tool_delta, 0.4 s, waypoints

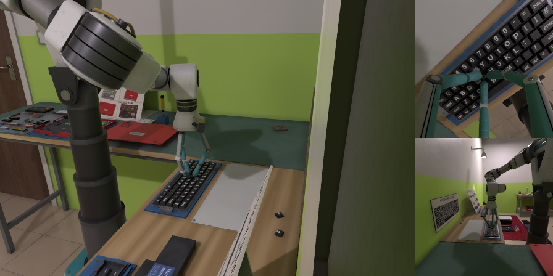R -64 445 846, 0 100 0, -100 0 0, 11, tips 0 -11 200, 11 6 199, -10 6 200. Base. Camera 474, -1 37 93, 100 3 0

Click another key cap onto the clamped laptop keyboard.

R500500506500500500489t500508500i494496500m507496500
